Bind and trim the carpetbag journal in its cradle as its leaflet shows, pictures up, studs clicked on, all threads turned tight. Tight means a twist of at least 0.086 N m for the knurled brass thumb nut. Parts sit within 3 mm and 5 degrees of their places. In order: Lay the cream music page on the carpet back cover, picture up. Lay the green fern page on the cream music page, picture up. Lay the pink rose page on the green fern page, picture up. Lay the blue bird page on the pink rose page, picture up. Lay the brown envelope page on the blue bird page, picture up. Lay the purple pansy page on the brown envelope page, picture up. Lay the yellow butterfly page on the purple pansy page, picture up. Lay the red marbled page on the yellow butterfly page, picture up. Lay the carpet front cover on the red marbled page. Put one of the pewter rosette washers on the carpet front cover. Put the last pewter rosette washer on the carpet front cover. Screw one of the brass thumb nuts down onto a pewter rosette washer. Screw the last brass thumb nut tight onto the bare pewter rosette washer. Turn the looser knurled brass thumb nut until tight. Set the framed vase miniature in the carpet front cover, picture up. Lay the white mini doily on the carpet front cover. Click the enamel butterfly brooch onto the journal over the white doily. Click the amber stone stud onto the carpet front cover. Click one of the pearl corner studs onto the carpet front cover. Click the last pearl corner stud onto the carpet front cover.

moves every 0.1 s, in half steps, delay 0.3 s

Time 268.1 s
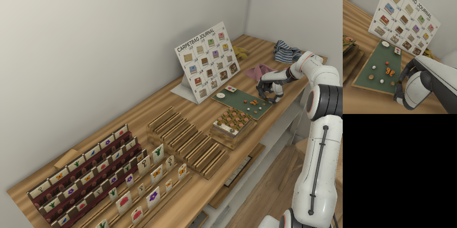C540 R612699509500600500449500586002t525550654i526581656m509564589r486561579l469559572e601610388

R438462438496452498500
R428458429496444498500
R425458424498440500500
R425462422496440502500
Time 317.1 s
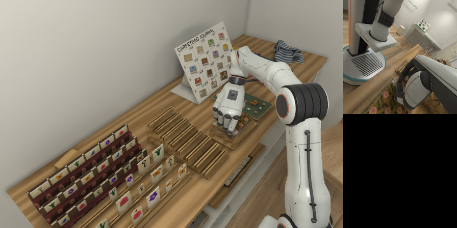C540 R557690450500600500458500409001t524551654i526583658m509564589r486561580l469559573e577604382

Ri499506499m500498510r500499505l500500505
Ri499503499m499498512r500499505l500498505
Ri499500500m499500509r500498509l501497508
Rm500500506r500498507l501497505
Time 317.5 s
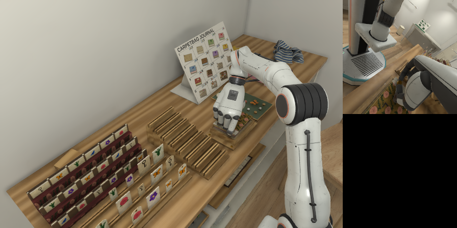C540 R557690450500600500457500409006t524547654i526586657m509564590r486560580l469559573e578604382

Ri500499500r500499507l501498504
R500496498t500500501m500500503r500500503l501500502
R500492498r500500502l501500502
R500482498
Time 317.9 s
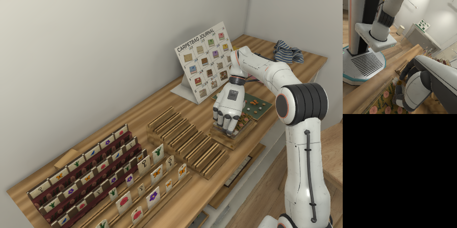C540 R557690450500600500457500410010t525544654i525590657m509562603r486557590l469556582e578604382

R500464498
R500454498
R502460498
R502474498
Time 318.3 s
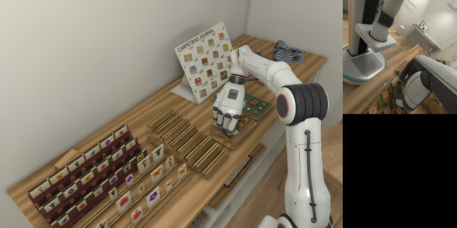C540 R557688450500600500457500410010t525544655i525589657m509562605r486557594l470555584e578603382

hold
hold
hold
hold
